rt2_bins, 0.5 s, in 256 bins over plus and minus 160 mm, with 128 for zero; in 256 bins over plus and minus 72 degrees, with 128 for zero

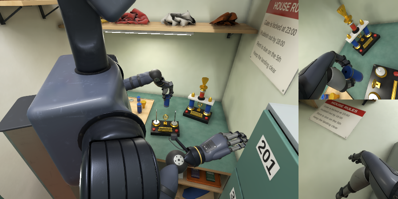R 469 -83 1138, 84 -2 -54, 54 -2 84, 96, tips 15 -12 123, 21 106 124, 4 106 125, -13 107 122, -28 104 102. L 439 439 1040, -1 2 -100, -89 -46 0, 29, tips 15 -24 124, 24 -68 125, 6 -68 125, -10 -43 56, -22 -42 51. Base. Camera 78 -361 1602, 24 80 -55, 96 -29 -1

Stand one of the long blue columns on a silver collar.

0 128 128 128 128 128 128 0 128 128 128 128 128 128 128 128 128 128 128 128 128 128 128 151 102 133 128 128 118 217 127 134 130 128 126 129 128 126 129 128 128 128 128 128 128 128 128 128
